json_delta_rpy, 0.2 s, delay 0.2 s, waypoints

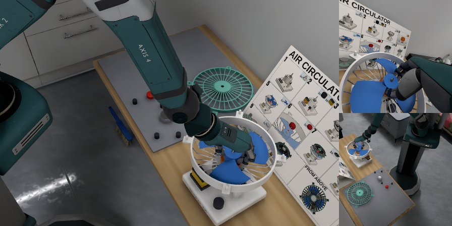R 293 -489 172, 20 0 -98, 16 -99 3, 34, tips 15 21 124, 21 73 125, 4 67 125. Base. Camera -249 -594 926, 59 30 -75, 45 -89 -1

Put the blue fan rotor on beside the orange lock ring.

{"arm": {"position": {"x": 0.0, "y": -0.1, "z": 0.3}, "rotation": {"roll": 0.0, "pitch": -0.1, "yaw": 0.0}, "grip": 0.20, "thumb": {"thumb_x": 1.0, "thumb_y": 5.0, "thumb_z": -1.0}, "index": {"index_x": 0.0, "index_y": -4.0, "index_z": -1.0}, "middle": {"middle_x": 0.1, "middle_y": -1.5, "middle_z": -0.5}}, "base": {"forward": 0.1, "left": 0.0, "turn_left": 0.0}}
